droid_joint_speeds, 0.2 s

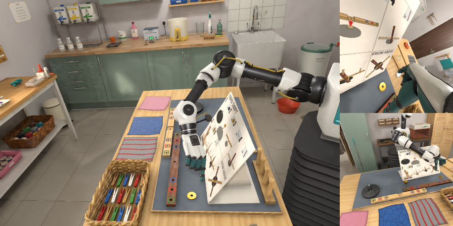R joints -25 111 85 -22 43 79, 490 -430 133, 24 -11 -96, 46 89 1, 72, tips 15 -12 123, 15 106 124, 6 44 75, -10 40 66, -22 39 60. Torso joints 301. Base. Camera 1011 -69 770, -65 -56 -51, -60 79 -10

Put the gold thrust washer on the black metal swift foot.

[0.28, -0.11, 0.02, -0.28, 0.12, 0.21, 0.25, 0.000, 0.000, 0.000, 0.000, 0.000, 0.000, 0.000, 0.000, 0.000, 0.000, 0.000, 0.000, 0.000, 0.000, 0.000, -0.082, 0.000, 0.000, 0.00]
